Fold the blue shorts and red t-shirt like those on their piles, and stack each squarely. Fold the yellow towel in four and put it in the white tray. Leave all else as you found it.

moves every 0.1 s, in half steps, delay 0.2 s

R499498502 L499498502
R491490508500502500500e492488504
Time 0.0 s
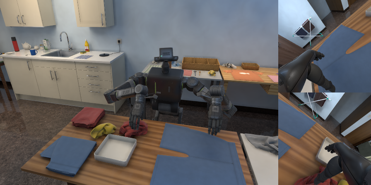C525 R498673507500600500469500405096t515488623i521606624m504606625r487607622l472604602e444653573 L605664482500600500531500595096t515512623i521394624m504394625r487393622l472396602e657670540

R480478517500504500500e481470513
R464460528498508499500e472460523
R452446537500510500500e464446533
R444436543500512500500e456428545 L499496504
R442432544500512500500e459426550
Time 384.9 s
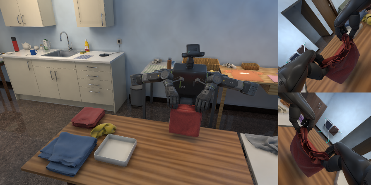C525 R557646520503597476514476404001t518545622i522562626m504560625r487554622l473556609e494630604 L594646509484597482564524573001t516458623i521441626m504442625r488448622l472446610e692629549

R499426497 L500428500
R498438499e514464496 L501440498e487466502
R500454500 L500454500
R499476502 L501474503
L501488503
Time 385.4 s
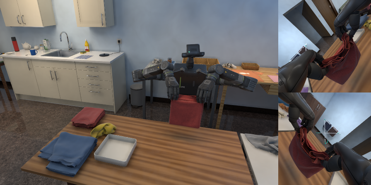C525 R556630519503597476514475404001t518545622i522562626m504560625r487554622l473556609e497622603 L594631508484597482564524573001t516458623i521441626m504442625r488448622l472446610e688621550

hold
hold
hold
hold
hold
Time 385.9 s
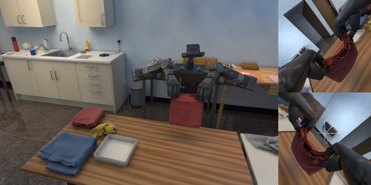C525 R556629519503597476514475404001t518545622i522562626m504560625r487554622l473556609e497621603 L594629508484597482564524573001t516458623i521441626m504442625r488448622l472446610e688621550

hold
hold
hold
hold
hold
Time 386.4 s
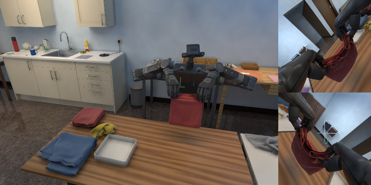C525 R556630519503597476514475404001t518545622i522562626m504560625r487554622l473556609e497621603 L594629508484597482564524573001t516458623i521441626m504442625r488448622l472446610e688621550

hold
hold
hold
hold
hold
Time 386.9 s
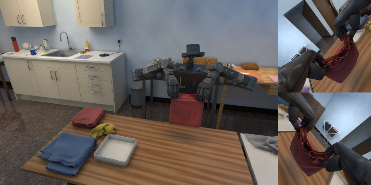C525 R556630519503597476514475404001t518545622i522562626m504560625r487554622l473556609e497621603 L594629508484597482564524573001t516458623i521441626m504442625r488448622l472446610e688621550

hold
hold
hold
hold
hold
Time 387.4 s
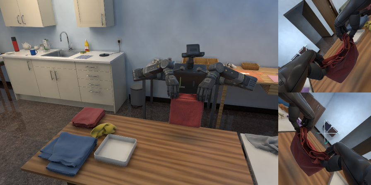C525 R556630519503597476514475404001t518545622i522562626m504560625r487554622l473556609e497621603 L594629508484597482564524573001t516458623i521441626m504442625r488448622l472446610e688621550

hold
hold
hold
B500499500
B500496500
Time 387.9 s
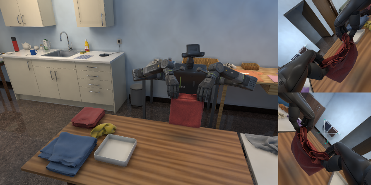C525 R556630519503597476514475404001t518545622i522562626m504560625r487554622l473556609e497621603 L594629508484597482564524573001t516458623i521441626m504442625r488448622l472446610e688621550

B500490500
B500484501
B500478501
B500472501
B500466501
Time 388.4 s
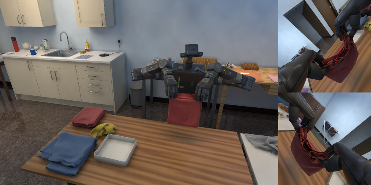C525 R551629520503597476514475404001t518545622i522562626m504560625r487554622l473556609e491621604 L589630509484597482564524573001t516458623i521441626m504442625r488448622l472446610e682621552

B500461501
B500456501
B500452501
B500447502
B500443502
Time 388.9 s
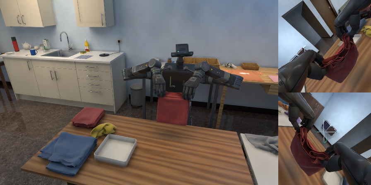C525 R531630526503597476515475404001t518545622i522562626m504560625r487554622l473556609e471621610 L569629515484597482564524573001t516458623i521441626m504442625r488448622l472446610e662621558

B500438502
B500436502
B500432502
B500430502
B500430502
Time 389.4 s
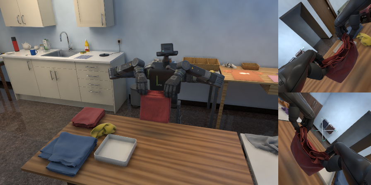C525 R500630535504597476515475404001t518545622i522562626m504560625r487554622l473556609e440621618 L538630524484597482563524574001t516458623i521441626m504442625r488448622l472446610e631621567

B500427502
B500426502
B500426502
B500425502
B500426502
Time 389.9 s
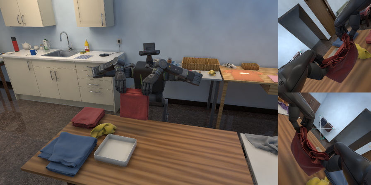C525 R464630545504597476516475404001t518545622i522562626m504560625r487554622l473556609e404621627 L502630534484597482563524574001t516458623i521441626m504442625r488448622l472446610e595621578

B500428502
B500429503
B500431502
B500433502
B500437502
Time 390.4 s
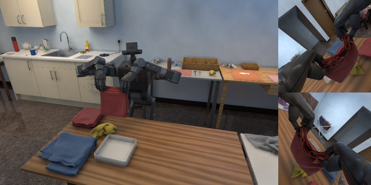C525 R428630554504597476517475405001t518545622i522562626m504560625r487554622l473556609e367621636 L466629544485597482562524574001t516458623i521441626m504442625r488448622l472446610e559621589

B500440502
B500444502
B500448502
R504496501 B500452501
B499457501
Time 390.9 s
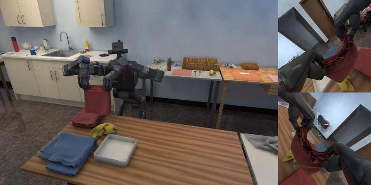C525 R399630561504597476517475405001t518545622i522562626m504560625r487554622l473556609e338621643 L437629552485597481562524575001t516458623i521441626m504442625r488448622l472446610e530621597

B500463501
B500468501
Lt502480491 B500474501
B500479501
B500485500
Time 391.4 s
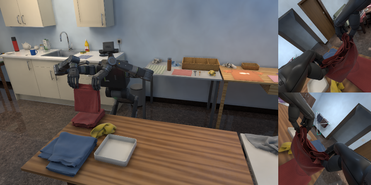C525 R381629566505597476518475405001t518545622i522562626m504560625r487554622l473556609e320621647 L419630556485597481561524575001t516458623i521441626m504442625r488448622l472446610e512621602

B500491500
hold
hold
hold
hold
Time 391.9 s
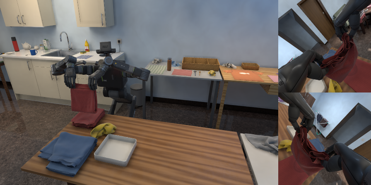C525 R377629567504597476518475405001t518545622i522562626m504560625r487554622l473556609e315621648 L415629558485597481561524575001t517458623i521441626m504442625r488448622l472446610e508621603

hold
hold
hold
hold
hold
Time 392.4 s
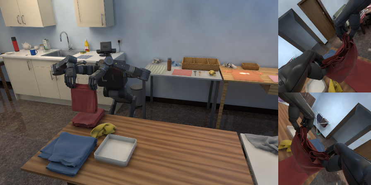C525 R378629567504597476518475405001t518545622i522562626m504560625r487554622l473556609e315621648 L416629557485597481561524575001t517458623i521441626m504442625r488448622l472446610e508621603

R501500515502498501500 L503500516501500498500
R504504533504498501500 L504504533503502497500
R508508553508496502500 L506508552506504495500
R510512566510494503500 L509512566508504494500
R511514573511494504500 L511514573509504492500
R511514573511494504500 L512514575509506490500
R512514573514492502500 L510514574509506490500e514488509
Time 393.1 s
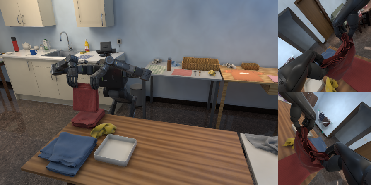C525 R379632578504598481521481404001t518545622i522562626m504560625r487554622l473556609e312622652 L417632568488598486564519575001t517458623i521441626m504442625r488448622l472446610e511621604

R512514573514492502500e486494519 L511514573509506492500e514492509
R511514573513492504500 L511514573509504492500e506490506
R511512573511494504500 L510514574509506492500
R512514573511494504500 L510514574509506492500
R512514569512494502500 L511514571511506493500
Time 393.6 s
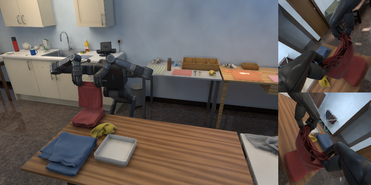C525 R382636596502600491528491404001t518545622i522561626m504559625r487554622l473556609e309621656 L420636587494600493568509573001t517458623i521441626m504442625r488448622l472446610e514618606

R509512557511494504500 L509510557509504492500
R508508542508496502500 L507508544506502494500
R503504524
L501500511
hold
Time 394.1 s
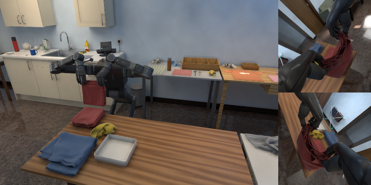C525 R384639610500600499532499405001t518545622i521561626m504559625r487554622l473556609e307620658 L422640601500600500571501571001t517458623i521441626m504442625r488448622l472446610e514617606

L501498503
hold
R501496503
hold
hold
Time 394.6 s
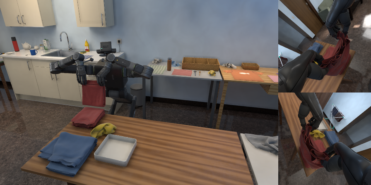C525 R384640610500600500532500405001t518545622i522561626m504559625r487554622l473556609e307620658 L422640602500600500571500571001t517458623i521441626m504442625r488448622l472446610e514617606

hold
hold
hold
hold
hold
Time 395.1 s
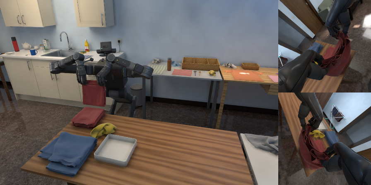C525 R384639610500600500532500405001t518545622i522561626m504559625r487554622l473556609e307620658 L422640601500600500571500571001t517458623i521441626m504442625r488448622l472446610e514617606

hold
hold
hold
hold
hold
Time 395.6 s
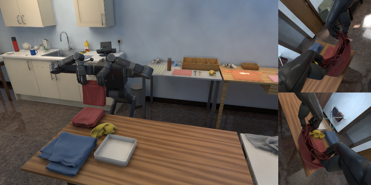C525 R384639610500600500532500405001t518545622i522561626m504559625r487554622l473556609e307620658 L422640601500600500571500571001t517458623i521441626m504442625r488448622l472446610e514617606

hold
hold
hold
hold
hold
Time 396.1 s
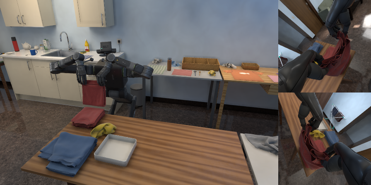C525 R384639610500600500532500405001t518545622i521561626m504559625r487554622l473556609e307620658 L422640601500600500571500571001t517458623i521441626m504442625r488448622l472446610e514617606

hold
hold
hold
hold
hold
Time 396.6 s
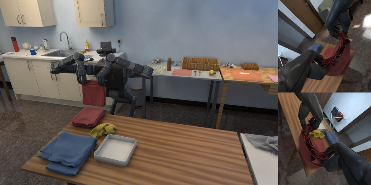C525 R384639610500600500532500405001t518545622i522561626m504559625r487554622l473556609e307620658 L422640601500600500571500571001t517458623i521441626m504442625r488448622l472446610e514617606

hold
hold
hold
hold
hold
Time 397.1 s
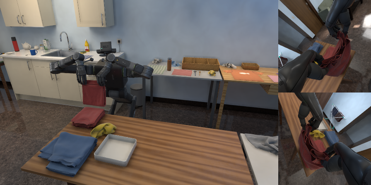C525 R384639610500600500532500405001t518545622i522561626m504559625r487554622l473556609e307620658 L422640601500600500571500571001t517458623i521441626m504442625r488448622l472446610e514617606

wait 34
R501508504502498501500 L501508504501502498500
R502520507504498501500 L502520507503502499500
R501536511506498502500 L501534509503502497500
R501544509506498502500 L501542509504502495500
R500542500508498502500 L498542499506502494500
R496534486508498502500 L493534487506502494500
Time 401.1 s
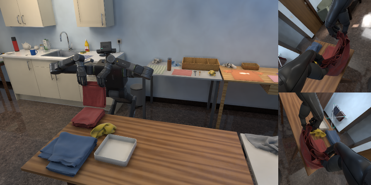C525 R384645612499600502533503406001t518544622i522561626m504559625r487554622l473556609e306623658 L423645603502600502572498570001t517458623i521441626m504442625r488448622l472446610e514620606

R493520470509498505500 L491522470506502494500
R491514457509498505500e512502483 L491514457506502494500e483506493
R490508451510498503500 L489508450506502494500e480502491
R489510450510498503500 L489510450506502494500e478502491
R488514452508498502500 L488514452506502494500
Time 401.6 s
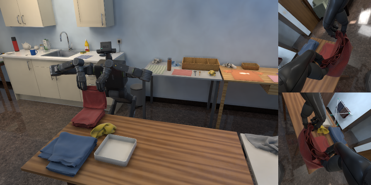C525 R383652605496599510534511407001t518544622i521561626m504559625r487554622l473556609e309626654 L421652596507599507573490568001t517458623i521441626m504442625r488448622l472446610e511623603

R490518453505498504500 L488518452504502493500
R490522453505498504500 L489520455504502495500
R489524455505498504500 L489522455504502495500
R489524457506498502500 L491526455504502495500
R491524457506498502500 L491526457
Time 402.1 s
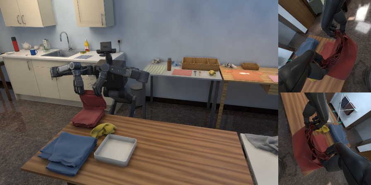C525 R380656593493598517536518408001t518544622i521561626m504559625r487554622l473556609e313628649 L418656584513598512573482566001t517458623i521441626m504443625r488448622l472446610e505626601

R491528457505500504500 L491528457503502497500
R491528457503500503500 L491528457503500497500
R490530459503498503500 L490530459504500495500
R490532459504498501500 L490532459502502494500
R492530460503500503500e521508481 L489530461501502496500
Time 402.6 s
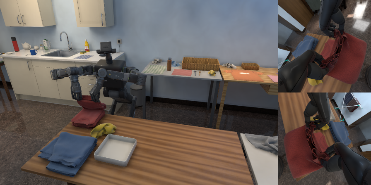C525 R377663582491597522536523410001t518544622i522561626m504559625r487554622l473556609e317632644 L415664573517597516573477564001t517458623i521441626m504443625r488448622l472446610e499630598

R491530462503500503500e520506483 L491530462501502496500
R493524468503498503500 L493524468
R495518477 L495518475501500498500
R497508489
hold
